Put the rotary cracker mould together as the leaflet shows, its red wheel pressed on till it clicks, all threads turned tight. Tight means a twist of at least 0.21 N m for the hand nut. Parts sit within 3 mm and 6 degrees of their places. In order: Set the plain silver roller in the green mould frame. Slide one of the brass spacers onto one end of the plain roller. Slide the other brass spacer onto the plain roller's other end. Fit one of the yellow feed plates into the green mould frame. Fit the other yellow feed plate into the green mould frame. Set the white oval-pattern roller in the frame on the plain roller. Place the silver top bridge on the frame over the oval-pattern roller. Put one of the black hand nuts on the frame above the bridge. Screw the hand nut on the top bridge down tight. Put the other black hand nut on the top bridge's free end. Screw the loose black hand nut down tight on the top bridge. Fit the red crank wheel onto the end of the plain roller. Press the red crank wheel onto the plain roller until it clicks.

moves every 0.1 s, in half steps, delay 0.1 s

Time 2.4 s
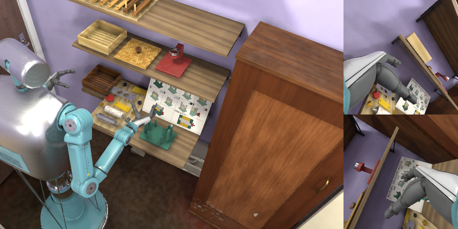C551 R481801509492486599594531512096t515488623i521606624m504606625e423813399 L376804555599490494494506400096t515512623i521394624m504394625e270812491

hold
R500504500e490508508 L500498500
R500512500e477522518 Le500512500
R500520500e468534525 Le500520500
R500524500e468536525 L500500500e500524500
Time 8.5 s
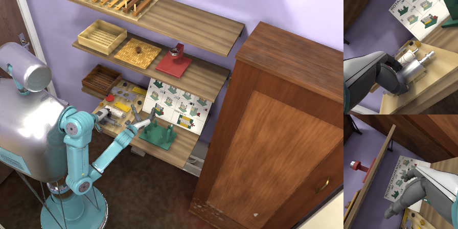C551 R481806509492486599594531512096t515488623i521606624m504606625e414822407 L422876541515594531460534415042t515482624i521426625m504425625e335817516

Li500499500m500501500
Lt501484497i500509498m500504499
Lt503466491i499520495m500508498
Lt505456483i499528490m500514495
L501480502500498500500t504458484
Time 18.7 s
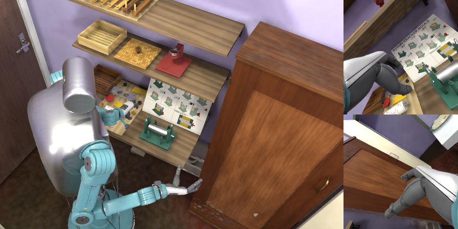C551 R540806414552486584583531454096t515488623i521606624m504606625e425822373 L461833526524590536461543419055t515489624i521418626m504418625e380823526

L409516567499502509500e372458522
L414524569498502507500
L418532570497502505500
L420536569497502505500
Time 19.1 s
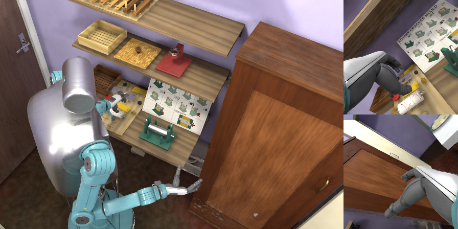C551 R540806414552486584583531454096t515488623i521606624m504606625e425822373 L442838540521592534457539419055t515489624i521418626m504418625e355810535

L423540571497502505500
L424544570499502503500e450382572
L427548571499502503500
L427550571499502503500
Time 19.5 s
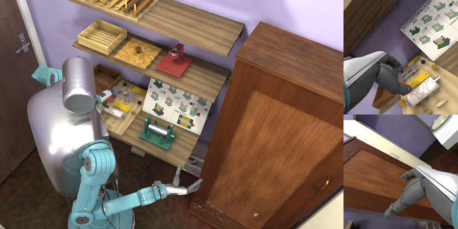C551 R540806414552486584583531453096t515488623i521606624m504606625e425822373 L426847555519593532454537419055t515489624i521418626m504418625e343786550

L428554569499502503500e507412551
L431554565499502503500e517430543
L438548559497502503500
L448538545
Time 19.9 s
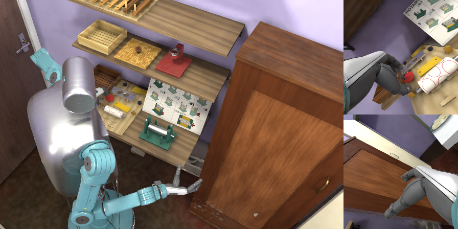C551 R540806414552486584583531453096t515488623i521606624m504606625e425822373 L412858569518594530452535420055t515489624i521418626m504418625e346770559

L470522525
hold
hold
hold
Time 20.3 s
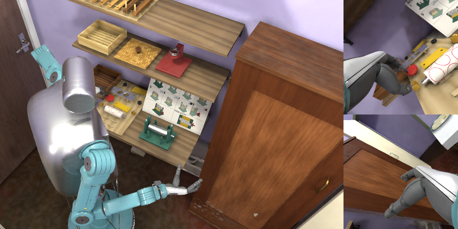C551 R540806414552486584583531453096t515488623i521606624m504606625e425822373 L408861572518594529452534420055t515489624i521418626m504418625e346769559

hold
L501510502493500504500t500497500i500503500m500503500
L503520503486498509500t500491500i500509500m500509500
L504526505482498510500t500496500i500502500m500501500
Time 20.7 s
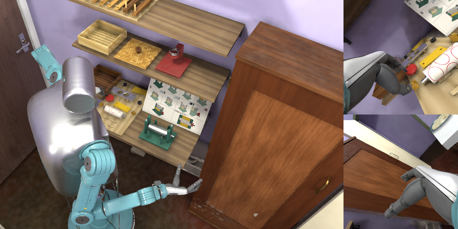C551 R540806414552486584583531453096t515488623i521606624m504606625e425822373 L408864572514596524451527417045t515484624i521424626m504423625e347769560

L504528505482498510500t501482497i499511498m500506499
L501526504482498510500t500498500i500504500m500504500
L501524504486498509500t500498500i500505500
L503526503491500505500t500502501i500500501m500501500
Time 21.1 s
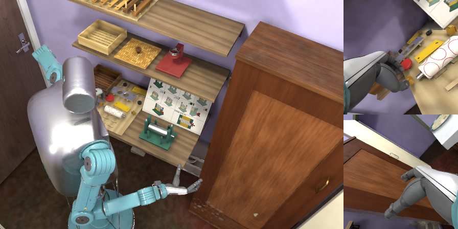C551 R540806414552486584583531453096t515488623i521606624m504606625e425822373 L408870573507599513451515414035t515478624i521429625m504427625e347770560

L503528503t501483496i500511497m500505498
L501526504t500500501i500501500m500502500
L501522502t500495499i500504499m500503500
Lt499508502i500495501m500500501
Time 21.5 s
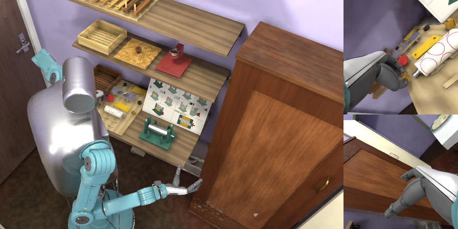C551 R540806414552486584583531453096t515488623i521606624m504606625e425822373 L409875573507599512451514414026t515472624i521433625m504430625e346776557

L500504500
hold
Lt500502500
hold
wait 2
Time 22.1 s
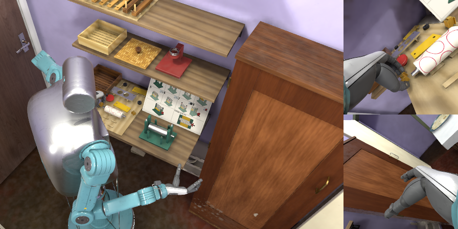C551 R540806414552486584583531453096t515488623i521606624m504606625e425822373 L409875573507599512451514414032t515477624i521430625m504430625e346776556

Lt500497500i500501500m500503500
Lt500495500i500504500m500505500
hold
Lt500496500i500504500m500505500
Lt500496500i500504500m500505500
Lt500496500i500504500m500505500
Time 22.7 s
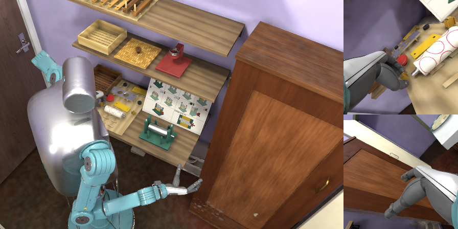C551 R540806414552486584583531453096t515488623i521606624m504606625e425822373 L409875573507599512451514414021t515471624i521435625m504436625e346776556

Lt500496500i500504500m500505500
Lt500500499i500499500m500501500
Lt501491497i500504498m500502498
Lt502482494i500510496m500505497
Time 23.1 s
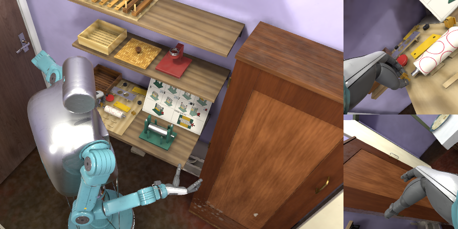C551 R540806414552486584583531453096t515488623i521606624m504606625e425822373 L409875573507599512451514414018t515470624i521437625m504439626e346776556

L500494500t502477492i499514495m500507496
L506464498500504500500i499513496
L516432490501510497500t502480493m500508497
L537420477503520495500
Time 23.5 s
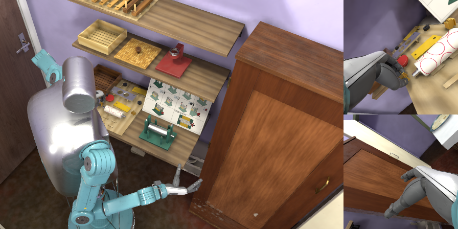C551 R540806414552486584583531453096t515488623i521606624m504606625e425822373 L409870573507599512449514415014t515468624i521438625m504439625e348769561

L558426466503530495500
L573434459501534496500m501507497
L578442457501534496500
L581452453500534494500
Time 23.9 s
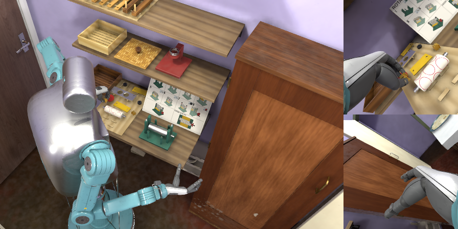C551 R540806414553486584583531453096t515488623i521606624m504606625e425822373 L422855565513599511433517428014t515468624i521438625m504440625e355759566

L585458450502534493500
L586464450502536493500
L588468449502536493500
L591472450502534493500
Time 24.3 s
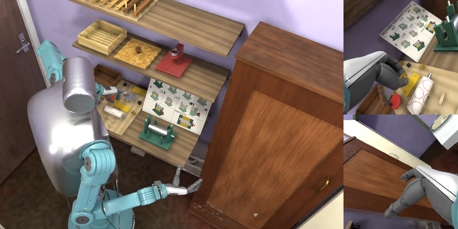C551 R540806414553486584583531453096t515488623i521606624m504606625e425822373 L440846555520598508418521447014t515468624i521438625m504440625e351770562

L592476448502534493500
L592478448502536493500
L592480448502536493500
L592482448502536493500
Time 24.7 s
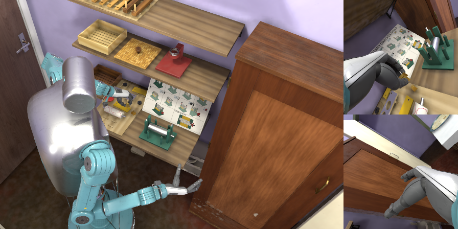C551 R540806414553486584583531453096t515488623i521606624m504606625e425822373 L460842544526597503408525469014t515468624i521438625m504440625e359787560

L592484448503536495500
L593486450503536495500
L593486450502536493500
L593490450502534493500
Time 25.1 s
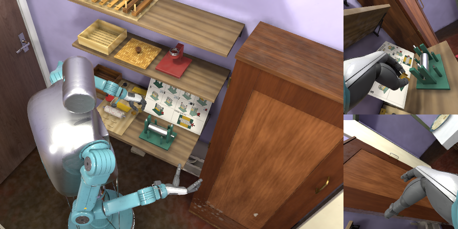C551 R540806414553486584583531453096t515488623i521606624m504606625e425822373 L479839533529596498404529495014t515468624i521438625m504440625e377796560

L592492448502534493500
L592494448500534494500
L592496448500534494500
L595500449502534493500
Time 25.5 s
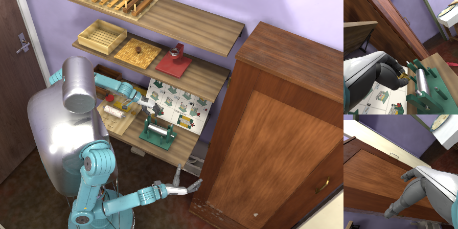C551 R540806414553486584583531453096t515488623i521606624m504606625e425822373 L499837521532594491408533519014t515468624i521438625m504440625e397798558

L591506450502534493500
L571516461501528496500
L548524473501518496500e560482490
L523520488501510497500e532490494
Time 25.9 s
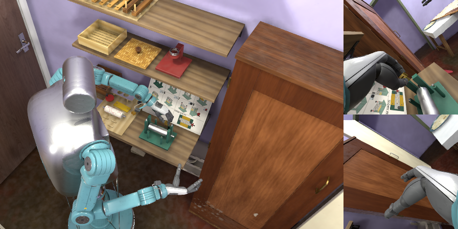C551 R540806414553486584583532453096t515488623i521606624m504606625e425822373 L516839511533593484415536539014t515468624i521438625m504440625e416795556

Le509498497
hold
hold
L500500500
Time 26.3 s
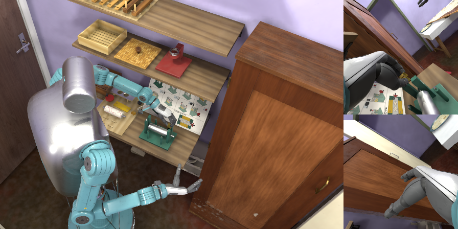C551 R540806414552486584583531453096t515488623i521606624m504606625e425822373 L518841511533593484417537541014t515468624i521438625m504440625e417794555

hold
Lt501479492
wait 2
L501500504501506504500
L504500505503514508500
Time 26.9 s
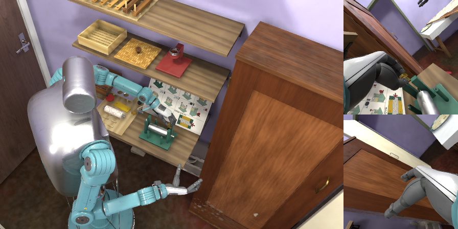C551 R540806414552486584583531453096t515488623i521606624m504606625e425822373 L518841510533593484417537542014t515468624i521438625m504439625e418794556

L504504505
L503514501501504504500
L500518500
L500514500
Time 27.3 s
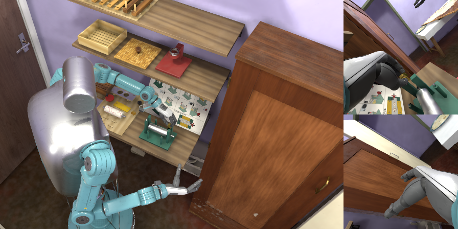C551 R540806414552486584583531453096t515488623i521606624m504606625e425822373 L519843511528594483418533547014t515468624i521438625m504439625e420792555

L502510499
L505504496501500502500
L509502495506500513500
L511504496513500525500
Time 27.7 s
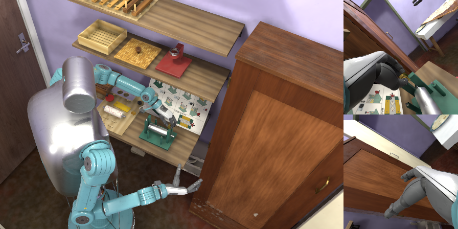C551 R540806414552486584583531453096t515488623i521606624m504606625e425822373 L519845511527595484418531547014t515468624i521438625m504439625e423792554

L511508496515500531500
L508514497513500527500
L503522497508500516500
L502530499
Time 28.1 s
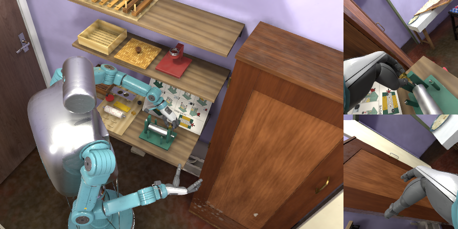C551 R540806414553486584583531453096t515488623i521606624m504606625e425822373 L521848510508599493414510549014t515468624i521438625m504439625e431789550

L500538500
L500538500
L500532500
L500524500e503504495
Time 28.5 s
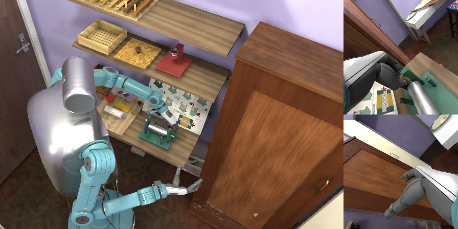C551 R540806414553486584583531453096t515488623i521606624m504606625e425822373 L521855510506600493414509550014t515468624i521438625m504439625e432792547

L498518501
L500510500
hold
hold
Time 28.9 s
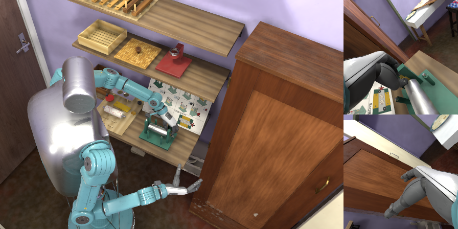C551 R540806414552486584583531453096t515488623i521606624m504606625e425822373 L521858510507600493414509549014t515468624i521438625m504439625e432792547

hold
hold
L500500500
hold
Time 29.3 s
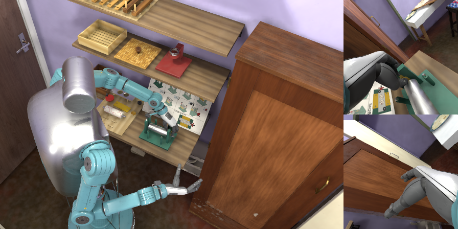C551 R540806414552486584583531453096t515488623i521606624m504606625e425822373 L521858510506600493414509549014t515468623i521438625m504439625e432792547

hold
hold
Lt501488496i500508497m500505498
Lt500498500i500501500m500501500
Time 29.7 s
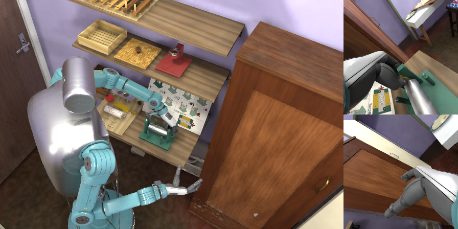C551 R540806414552486584583531453096t515488623i521606624m504606625e425822373 L521858510507600493414509549014t515468624i521438625m504439625e432792547

Lt500501500i500499500m500499500
Lt500501500i500498500m500498500
Lt500502500i500498500m500498500
Lt500502500i500498500m500498500
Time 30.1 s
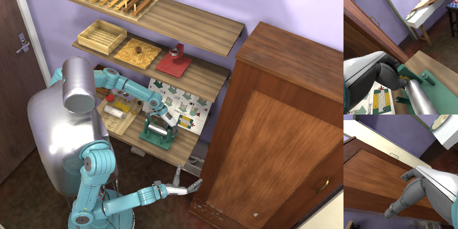C551 R540806414552486584583531453096t515488623i521606624m504606625e425822373 L521858510507600493414509549019t515470624i521436625m504437625e432792547

Lt500504500i500497500m500497500
Lt500504500i500498500
Lt500504500i500499500
Lt500504500i500501500
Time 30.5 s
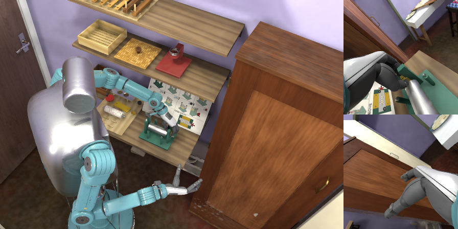C551 R540806414552486584583531453096t515488623i521606624m504606625e425822373 L521858510507600493414509549024t515472623i521433625m504434625e432792547

L500488500
L500454500
L489430499t501500500i500499500m500498500
L460436494502502499500t501499501
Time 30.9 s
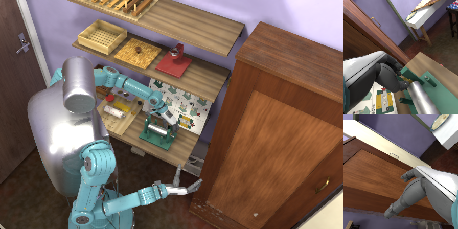C551 R540806414552486584583531453096t515488623i521606624m504606625e425822373 L520850510507600494414509549027t515475623i521434625m504433625e431789550

L429458490502504499500i500498500
L406476492501506502500
L395490495501506502500
L391496501501506502500
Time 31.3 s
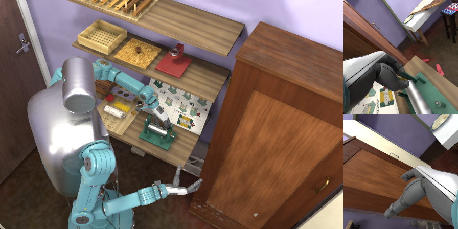C551 R540806414552486584583531454096t515488623i521606624m504606625e425822373 L499844509507600495416508553027t515474624i521432625m504432625e417787560

L389502510501506502500e414484540
L393506521501506502500t500501500
L397512533499506503500
L404518547499508504500
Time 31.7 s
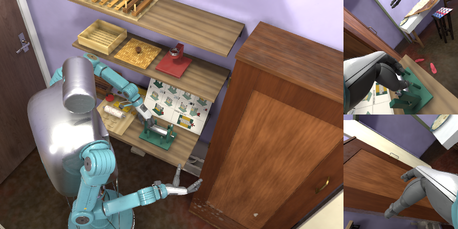C551 R540806414552486584583531454096t515488623i521606624m504606625e425822373 L479845513506600495417507556028t515475624i521432625m504432625e398783568

L415524560501508502500
L427532571501506502500
L438538580501506502500
L449544587501506502500
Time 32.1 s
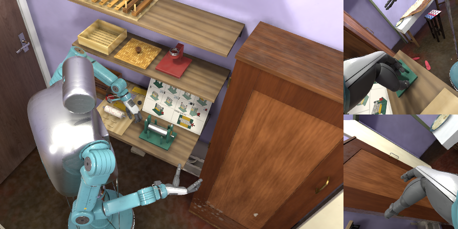C551 R540806414552486584583531453096t515488623i521606624m504606625e425822373 L463851527504600495420506560028t515475624i521432625m504432625e382776571

L457548584503506501500
L462548568503506501500
L470538544
L484520522
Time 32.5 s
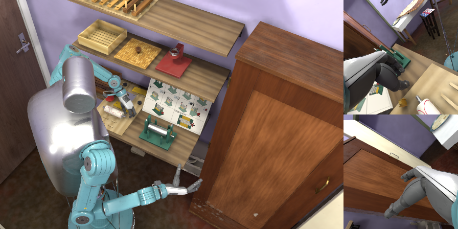C551 R540806414552486584583531453096t515488623i521606624m504606625e425822373 L455860542504600496422505563028t515475624i521432625m504432625e377775570

hold
L500500500
hold
hold
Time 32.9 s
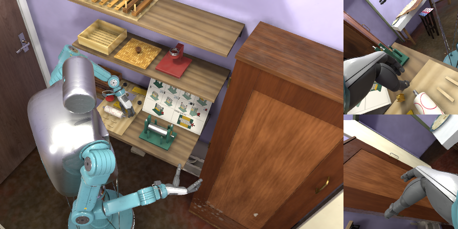C551 R540806414552486584583531453096t515488623i521606624m504606625e425822373 L454861542503600496422505563028t515475624i521432625m504432625e377775570

hold
Le492514494
Le484524489
Le483528487
Le485526486
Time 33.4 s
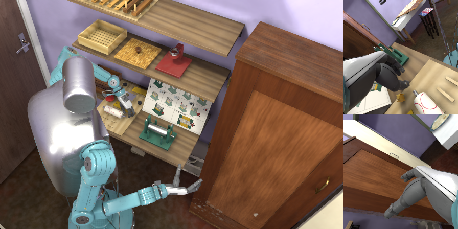C551 R540806414552486584583531453096t515488623i521606624m504606625e425822373 L454861542503600496422505563028t515475624i521432625m504432625e374779568

Le487528486
Le486530484
Le485532482
Le487534479
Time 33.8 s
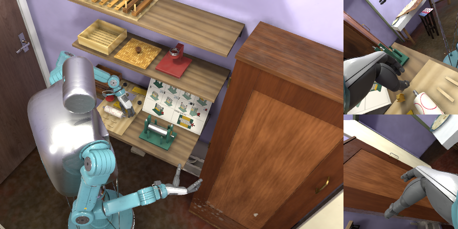C551 R540806414552486584583531453096t515488623i521606624m504606625e425822373 L454861542503600496422505563028t515475624i521432625m504432625e371785565

Le489534479
Le487538475
Le488542470
Le491542467
